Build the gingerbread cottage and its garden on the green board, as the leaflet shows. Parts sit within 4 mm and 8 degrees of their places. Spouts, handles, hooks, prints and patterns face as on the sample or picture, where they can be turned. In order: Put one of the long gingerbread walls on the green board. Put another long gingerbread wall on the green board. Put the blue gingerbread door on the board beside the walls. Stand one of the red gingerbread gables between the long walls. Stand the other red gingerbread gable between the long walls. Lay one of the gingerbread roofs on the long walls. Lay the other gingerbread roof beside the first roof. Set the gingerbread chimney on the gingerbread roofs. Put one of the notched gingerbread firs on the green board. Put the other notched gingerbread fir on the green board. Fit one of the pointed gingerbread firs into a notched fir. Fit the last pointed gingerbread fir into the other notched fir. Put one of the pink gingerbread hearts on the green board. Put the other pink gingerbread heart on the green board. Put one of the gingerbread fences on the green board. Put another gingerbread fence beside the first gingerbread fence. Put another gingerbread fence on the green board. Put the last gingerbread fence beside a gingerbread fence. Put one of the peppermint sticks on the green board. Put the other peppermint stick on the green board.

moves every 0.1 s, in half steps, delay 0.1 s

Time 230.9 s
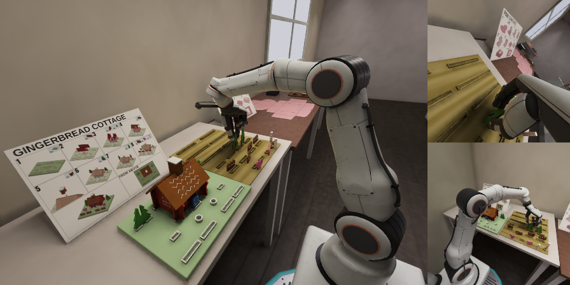C527 R519602466515599494533501594027t522542676i534588677m509592678r486557593l470556584e566522358

R497426493500498500500r500500496l501501496
R493410486500494500500t500507498i500497499m500494498r500500496l501501496
R485402474500490500500i500498500r499500496
R476404460498486500500t500506499i500499500r499501496l500501497
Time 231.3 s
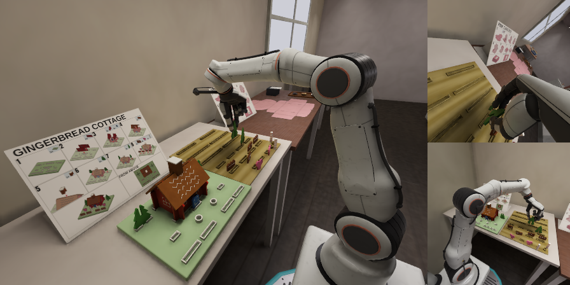C527 R517586464515599494530501595023t522544676i533584676m509592678r486557588l470557579e567521356

R466412448498482500500r500501496l500501497
R457426435500476500500m499493498r500501496l500501497
R451440424500472500500
R448456419498470500500t500507499i500499500r499501497l500501497
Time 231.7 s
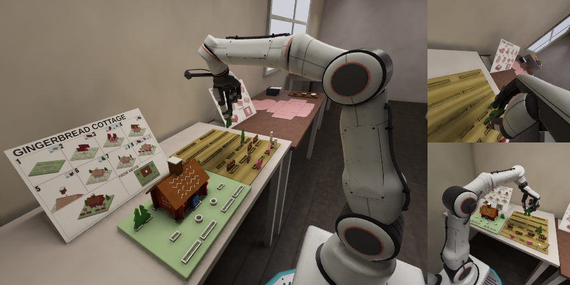C527 R508567450517599498512500599023t522544676i533583677m508592678r486558583l470558575e571518347

R445466414498468500500
R443478412498468502500t499507498r500502498l500501498
R442486410498468502500t499507498i500499500m500492497
R444492410498468502500t499506498m500493498r500502499
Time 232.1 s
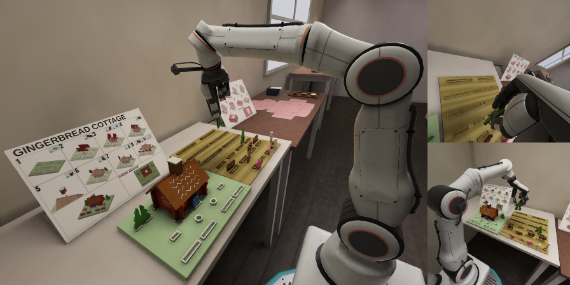C527 R495562431518598501488501599022t523544676i533582677m508592678r486560580l469560572e576516339

R442494410498466502500
R442492410498466502500
R442494410498466502500
R442494410498466502500
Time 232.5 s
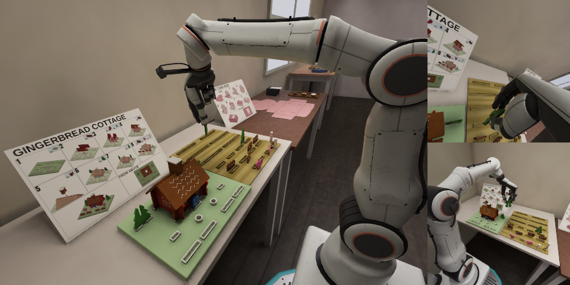C527 R482560412517598506463501593022t522544676i533582677m508592678r486561580l469560572e579515334

R442494410498466502500
R441494412498468502500
R442494410498466502500
R442496410498466502500
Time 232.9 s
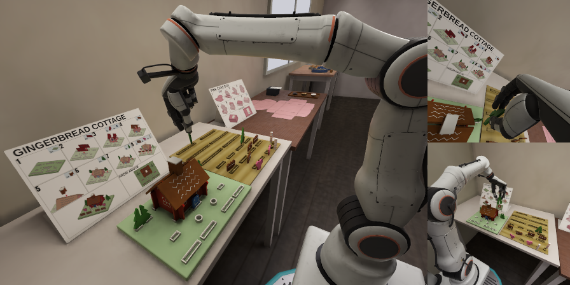C527 R471559395516598510444501583022t522544676i533582677m508592678r486561580l469560572e580515333

R442494410497466503500
R441496412495466503500
R441500412496466501500
R441510412498468502500
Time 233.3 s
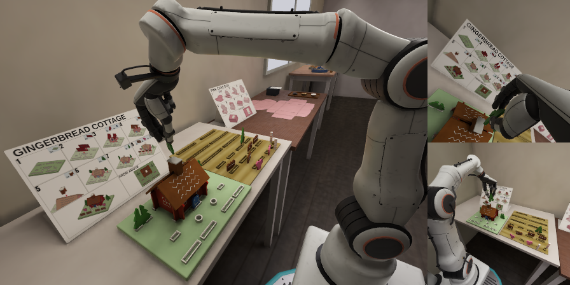C527 R458558375513598513425502566022t522544676i533582677m508592678r486561580l469560572e578515332

R443518412498468502500
R446530419498468502500
R449546424497470503500
R460564438497476503500t498506499i500501500m500492497
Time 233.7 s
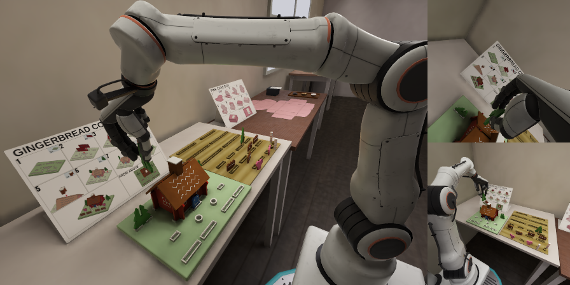C527 R444565354510598516410502543022t522544676i533582677m508592678r486561580l469560572e572516330

R471574455498482502500
R485566476498490502500
R494552489m500494497
R500532498497500503500t499505499m500494498
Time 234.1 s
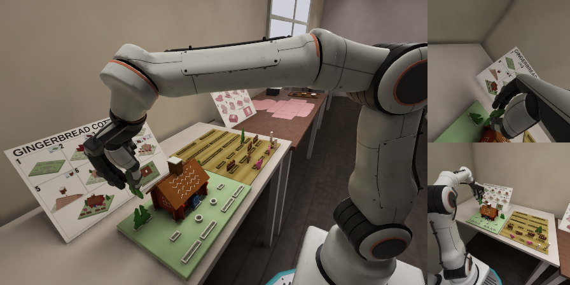C527 R439579347508598516406502535023t521543676i533583677m509591678r486561580l469560572e570516330

R502518502
R502506502i500501501m500495498l501499501
Rt499505499r500500501
Rt499504499l501499502
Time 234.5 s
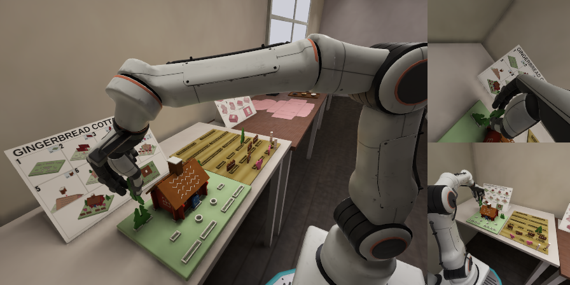C527 R439581347507599515406502535024t521542677i533584677m509591678r486561580l469559573e571516330

Rt500503499i500501500m500496499r500499502
Rt500502499r500499503l501499503
Ri501501500m500497499r500499504l501499503
Rt500505499m500496499l501499503
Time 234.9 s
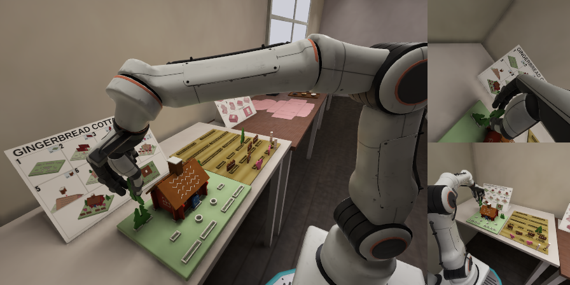C527 R439581347507599515406502535025t521542676i533585678m509591678r486560584l470558576e571516330

Rt501509498i500498499m500494498r499500500l500500501
R503498503t501510498i499497499r499501497l500501498
Rm500493497l500501497
R503498503r500501496l500501497
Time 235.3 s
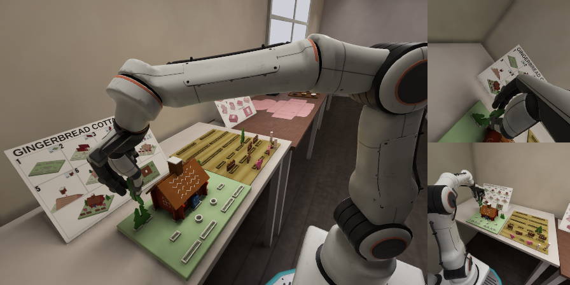C527 R439581347507599515406502535022t522544676i533582677m509592678r485560583l469558575e571516330

Rt499507498r500501497l500501498
Rl500501498
Rt499506499m499493498
hold
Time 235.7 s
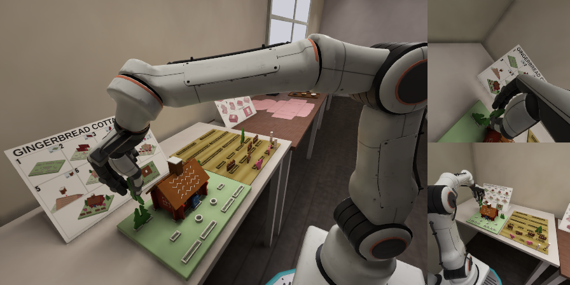C527 R439581348507599515406502535022t522543676i533582677m509591678r486561580l468559572e571516330

hold
Rt499506499i500501501m500494498
Rt499504499i501502501m500495498l501500501
Rt499502499m500496498r500499502l501499502
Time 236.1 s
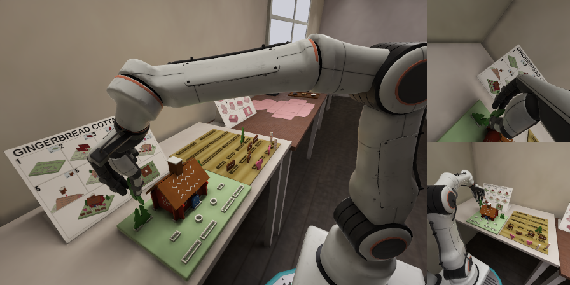C527 R439581348507599515406502535023t522543677i533583677m509591678r486561580l468559573e571516330

Rt499501499i500502500r500499504l501498503
Ri500502500m500497499r500498505l501498504
R504500501498498502500t500503499r500499504l501499504
R506502501495496505500t500507499i500499500m500496499
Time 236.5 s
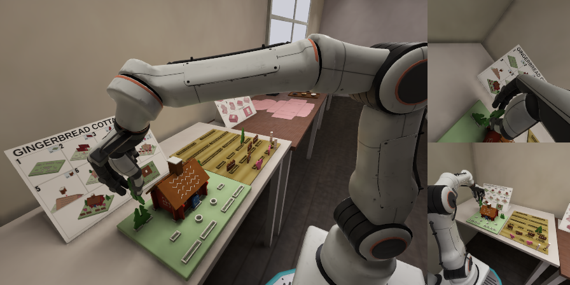C527 R439582347507599515406501534025t522541676i533585678m509591678r486559585l469557577e571516330

R505506503492494507500t500510498i500497499m500494498r500501498l501501499
R505508503490492508500r500501496l501501497
R505512503490492508500m500493497
R505512503492494507500t500507498r500501496l500501497
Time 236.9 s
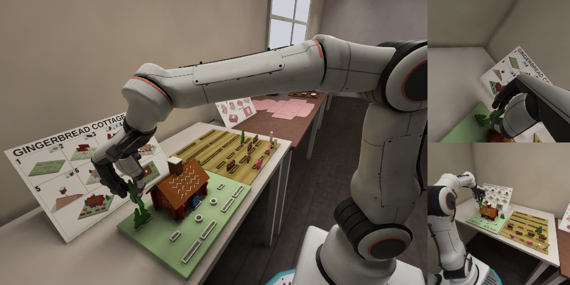C527 R440584348501600509404499529022t522543676i533583677m509591678r486560583l470558575e575516330

R504514501
R504516501498498502500l500501498
R502516500r499501499
R502510502500500502500t499508498i500499500
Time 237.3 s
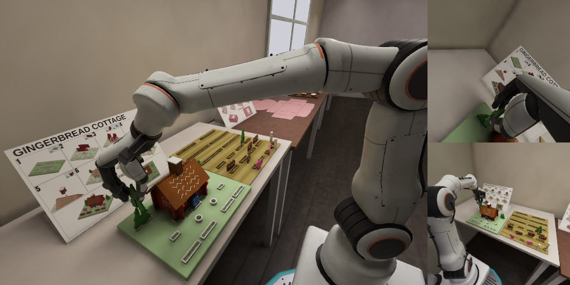C527 R440587348500600507404498527022t522543676i533583677m509591678r486560580l469559573e576515331

R502504500m500492497
hold
hold
hold
R502512500t499507498m499493497
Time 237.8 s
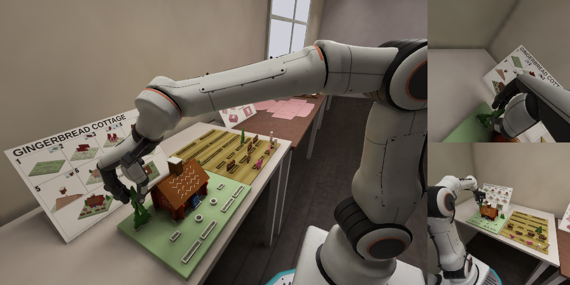C527 R440588348499600507404497527022t522543676i533582677m509591678r485561580l469559573e576515331

R502528500502502500500
R502538500
R504538501
R503538503
